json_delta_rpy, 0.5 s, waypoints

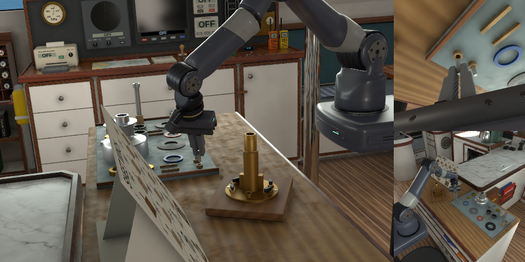R 569 85 920, -17 -30 -94, 86 -50 1, 7. Base. Camera 790 1309 1368, -17 -94 -30, -98 19 -6

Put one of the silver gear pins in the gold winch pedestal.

{"arm": {"position": {"x": -9.8, "y": 94.7, "z": 82.2}, "rotation": {"roll": 0.0, "pitch": -0.1, "yaw": 7.7}, "grip": 0.04}, "base": {"forward": 0.0, "left": 0.2, "turn_left": 0.0}}
